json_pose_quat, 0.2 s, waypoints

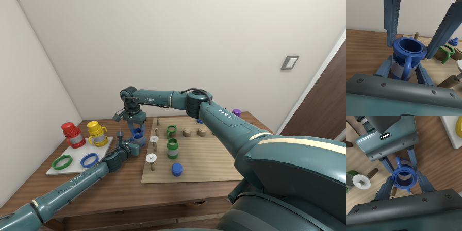R 595 -160 920, 0 1 -100, 84 55 0, 61. L 596 -159 866, 63 -72 -30, -76 -65 -1, 57. Base. Head -35 34. Camera 102 -51 1334, 68 -47 -56, -57 -82 0
{"right": {"position": [0.595, -0.160, 0.920], "rotation": [0.002, -0.476, -0.879, -0.003], "gripper": 0.061}, "left": {"position": [0.596, -0.159, 0.866], "rotation": [0.241, 0.733, -0.338, 0.539], "gripper": 0.057}, "base": [0.000, 0.000, 0.000], "head": [-0.607, 0.592]}

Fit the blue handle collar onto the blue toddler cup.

{"right": {"position": [0.595, -0.160, 0.915], "gripper": 0.051}, "left": {"position": [0.595, -0.159, 0.866], "gripper": 0.047}, "head": [-0.606, 0.592]}
